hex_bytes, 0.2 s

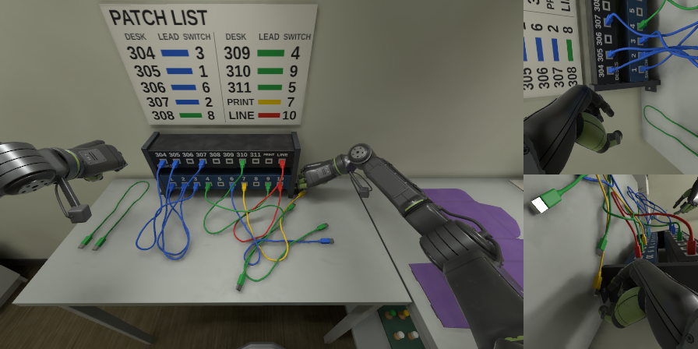R 166 515 520, -19 83 52, -94 0 -35, 17, tips 15 24 124, 15 70 125, 6 44 74, -10 40 66, -22 39 60. L -406 341 389, -55 71 44, -62 0 -78, 16, tips 15 -25 124, 15 -68 125, 6 -44 74, -10 -40 66, -22 -39 59. Base. Head 0 42. Camera 1352, 0 67 75, 100 0 0

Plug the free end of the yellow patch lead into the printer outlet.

82881384A800800800C79800800800800800800800800800800800800800800800800800800800800800D63800800800800800800800800800800800800800800800800800800800800
